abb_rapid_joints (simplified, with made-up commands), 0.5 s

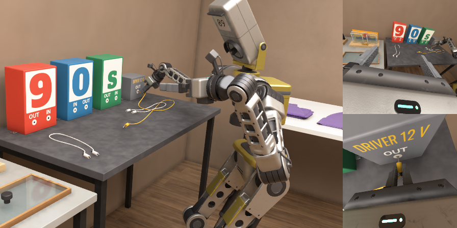R joints -3 59 50 62 -134 69 -12, 321 -797 54, 49 -41 -77, -64 -77 0, 14. L joints 25 57 33 101 -63 87 -30, 403 366 353, 58 -80 -16, -81 -59 -2, 110. Torso joints 364. Base. Camera 660 1401 580, -22 -93 -28, -97 21 9
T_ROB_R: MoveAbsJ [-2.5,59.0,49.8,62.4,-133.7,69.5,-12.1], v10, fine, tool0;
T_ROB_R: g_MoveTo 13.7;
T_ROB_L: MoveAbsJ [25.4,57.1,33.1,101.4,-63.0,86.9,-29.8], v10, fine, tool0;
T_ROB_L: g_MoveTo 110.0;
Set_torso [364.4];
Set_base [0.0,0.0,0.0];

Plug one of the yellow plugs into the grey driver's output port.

T_ROB_R: MoveAbsJ [4.8,62.8,41.4,53.6,-131.8,65.5,-13.8], v80, fine, tool0;
T_ROB_R: g_MoveTo 0.4;
T_ROB_L: MoveAbsJ [25.5,57.2,32.8,101.4,-63.1,86.7,-29.8], v10, fine, tool0;
Set_base [-0.2,0.0,0.0];
